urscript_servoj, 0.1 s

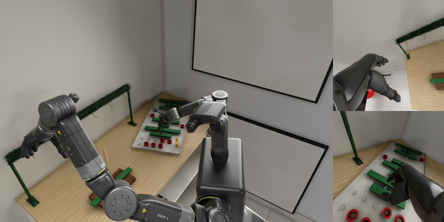R joints 85 93 -81 132 45 -89 132, 402 -470 82, 42 6 -90, 12 -99 -1, 20, tips 15 22 124, 15 72 126, 7 44 74, -10 40 66, -21 39 59. L joints 126 15 -47 42 53 -110 18, 594 201 479, 0 0 -100, -100 0 0, 96, tips 15 12 123, 21 -106 124, 4 -106 125, -13 -107 122, -28 -104 102. Torso joints 214. Base. Camera 90 654 1031, 18 -79 -58, -98 -21 -2
servoj([1.4758, 1.6315, -1.4222, 2.3063, 0.7776, -1.5520, 2.3050]) # right
rq_move(201) # right
set_thumb([0.015, 0.022, 0.124]) # right
set_index([0.015, 0.072, 0.126]) # right
set_middle([0.007, 0.044, 0.074]) # right
set_ring([-0.010, 0.040, 0.066]) # right
set_little([-0.021, 0.039, 0.059]) # right
servoj([2.1917, 0.2560, -0.8222, 0.7388, 0.9189, -1.9134, 0.3127]) # left
rq_move(0) # left
set_thumb([0.015, 0.012, 0.123]) # left
set_index([0.021, -0.106, 0.124]) # left
set_middle([0.004, -0.106, 0.125]) # left
set_ring([-0.013, -0.107, 0.122]) # left
set_little([-0.028, -0.104, 0.102]) # left
set_torso([0.214])
set_base([0.000, 0.000, 0.0000])

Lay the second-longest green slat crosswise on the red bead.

servoj([1.4388, 1.6588, -1.4460, 2.2656, 0.7506, -1.5532, 2.3670]) # right
rq_move(202) # right
set_thumb([0.015, 0.023, 0.124]) # right
set_index([0.015, 0.071, 0.125]) # right
servoj([2.1917, 0.2559, -0.8225, 0.7379, 0.9187, -1.9128, 0.3120]) # left
set_base([0.000, 0.000, -0.0001])
